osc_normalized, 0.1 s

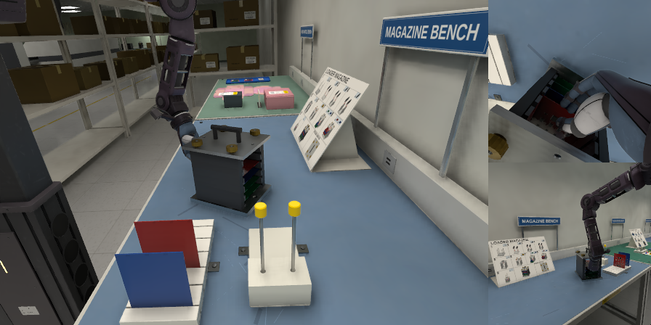R 45 -475 113, -65 -73 -21, 11 18 -98, 14, tips 12 26 104, 20 53 106, 5 53 105, -8 34 56, -18 32 50. Base. Camera -647 -610 415, 90 3 -43, 1 -100 -6

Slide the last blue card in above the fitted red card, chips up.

[0.026, 0.060, 0.011, 0.006, 0.004, 0.007, 0.66, 0.000, 0.000, 0.000, 0.000, -0.007, 0.000, 0.000, 0.000, 0.000, 0.000, 0.000, 0.000, 0.000, 0.000, 0.000, 0.000, 0.000, 0.000]
